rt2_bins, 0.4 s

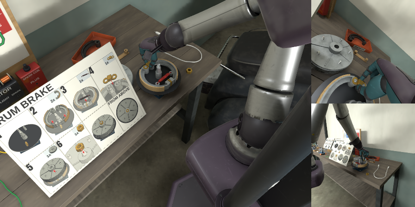R 529 98 84, 4 0 -100, 96 29 4, 4, tips 16 33 124, 16 59 126, 6 45 62, -10 42 56, -22 42 51. Base. Camera -120 406 843, 50 -26 -82, -47 -89 0

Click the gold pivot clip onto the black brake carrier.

0 128 128 127 128 128 128 255 128 128 128 128 128 128 128 128 128 128 128 128 128 128 128 128 128 128
